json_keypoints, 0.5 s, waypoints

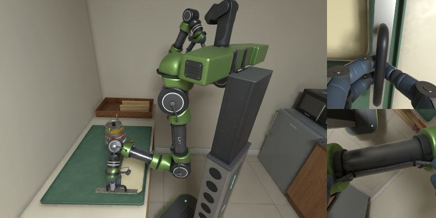R 275 -196 1513, 0 0 -100, 100 0 0, 126, tips 0 -75 146, 12 74 147, -12 74 147. L 254 443 918, -1 1 -100, -68 74 1, 0, tips 0 4 144, 12 -3 145, -12 -3 146. Base. Camera -289 667 1697, 61 -63 -48, -71 -70 3
{"right": {"points": [275.5, -196.3, 1633.3, 202.1, -196.4, 1513.5, 348.2, -196.4, 1513.1], "thumb": [0.0, -74.8, 145.6], "index": [11.5, 73.6, 146.7], "middle": [-11.5, 73.6, 146.7]}, "left": {"points": [255.1, 442.0, 1037.9, 247.1, 450.1, 918.0, 260.7, 435.4, 917.8], "thumb": [0.0, 4.0, 143.8], "index": [11.5, -2.9, 145.2], "middle": [-11.5, -2.6, 145.5]}, "base": [0.0, 0.0, 0.000]}

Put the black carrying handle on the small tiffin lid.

{"right": {"points": [275.9, -196.5, 1633.2, 202.6, -196.6, 1513.4, 348.7, -196.6, 1513.0]}, "left": {"points": [415.5, 397.9, 1149.4, 413.7, 407.6, 1029.4, 416.5, 387.8, 1029.5], "thumb": [0.0, -5.5, 139.0], "index": [11.5, 4.3, 142.0], "middle": [-11.5, 5.2, 142.1]}}
